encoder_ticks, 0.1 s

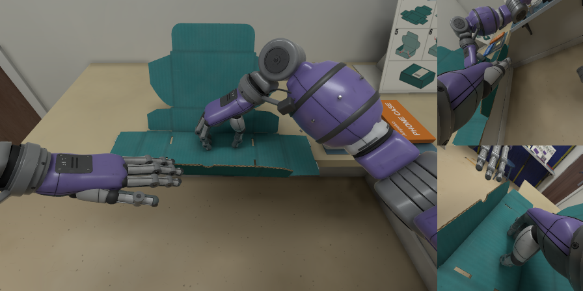R joints 94 22 -48 84 80 -84 -43, 553 -8 778, 1 0 -100, -1 100 0, 47, tips 14 16 125, 21 78 126, 3 77 125, -12 78 122. L joints 95 83 -68 138 93 -44 -18, 381 160 802, 5 -11 -99, -39 91 -12, 29, tips 55 -104 74, 26 -143 97, 4 -153 102, -20 -145 98. Torso joints 261. Base. Head 0 47. Camera 206 0 1143, 68 0 -73, 0 -100 0
3113,2295,1500,3008,2961,1094,1558,47,14,16,125,21,78,126,3,77,125,-12,78,122,3127,2994,1277,3618,3105,1546,1844,29,55,-104,74,26,-143,97,4,-153,102,-20,-145,98,261,0,0,2048,2046,2583

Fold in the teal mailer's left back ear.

3100,2297,1496,3005,2955,1103,1555,43,23,20,125,20,78,126,4,77,125,-12,78,122,3142,3039,1317,3525,3292,1481,1644,29,56,-104,75,26,-143,97,4,-153,102,-18,-145,97,261,0,0,2048,2046,2583
